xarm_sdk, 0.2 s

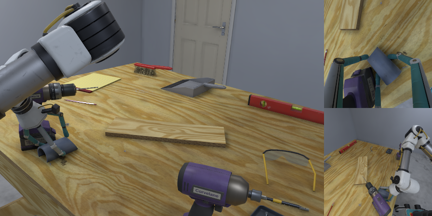R 523 -149 30, 51 -10 -85, -84 17 -52, 69, tips 0 -40 200, 36 21 200, -36 20 200. Base. Camera -202 -729 534, 88 27 -38, 31 -95 4
arm.set_servo_cartesian([522.8, -148.6, 30.1, -148.5, 0.3, -101.6])
arm.set_gripper_position(333)
arm.move_thumb(0.0, -40.0, 200.0)
arm.move_index(35.7, 20.6, 199.8)
arm.move_middle(-35.5, 20.0, 199.7)
base.move(0.0, 0.0, 0.0)

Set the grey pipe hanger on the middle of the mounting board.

arm.set_servo_cartesian([522.8, -148.8, 30.9, -148.5, 0.3, -101.6])
arm.set_gripper_position(253)
arm.move_thumb(0.0, -34.2, 197.7)
arm.move_index(25.5, 14.9, 197.6)
arm.move_middle(-25.3, 15.4, 197.6)
